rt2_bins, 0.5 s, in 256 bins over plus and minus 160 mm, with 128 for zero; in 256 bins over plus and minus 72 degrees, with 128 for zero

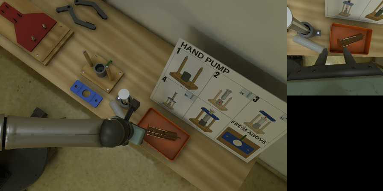R 477 -548 91, 31 -14 -94, 16 -97 20, 46. Camera 399 -632 1027, 19 14 -97, 59 -81 0

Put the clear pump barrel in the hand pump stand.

0 125 138 127 168 137 68 148
